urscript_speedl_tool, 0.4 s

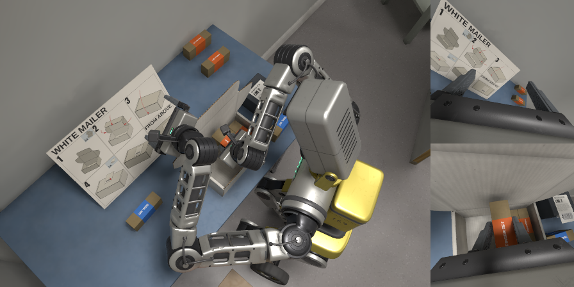R 71 1062 478, -26 78 57, 61 -32 72, 42. L -124 846 446, -56 51 66, 44 -49 75, 110. Base. Camera 1217, 3 91 41, 100 -3 0

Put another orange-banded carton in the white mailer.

speedl(in_tool([-0.063, -0.037, 0.114, 0.00, 0.00, 0.00]), a=5) # right
rq_move(180) # right
speedl(in_tool([0.000, 0.000, 0.000, 0.00, 0.00, 0.00]), a=5) # left
rq_move(0) # left
set_base([0.000, 0.000, 0.000])
